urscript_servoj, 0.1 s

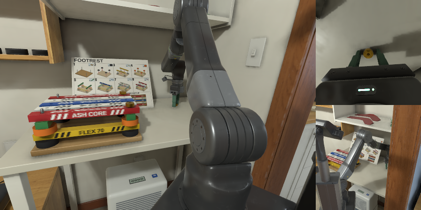R joints 46 51 66 0 64 -56, 431 -480 14, 0 0 -100, 17 -99 0, 46. Torso joints 431. Base. Camera 12 324 286, 54 -79 -30, -82 -58 4
servoj([0.8040, 0.8846, 1.1450, -0.0001, 1.1125, -0.9757])
rq_move(147)
set_torso([0.431])
set_base([0.000, 0.000, 0.0000])

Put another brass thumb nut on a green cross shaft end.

servoj([0.8047, 0.8855, 1.1433, 0.0000, 1.1141, -0.9765])
rq_move(240)
set_base([0.000, 0.000, -0.0002])
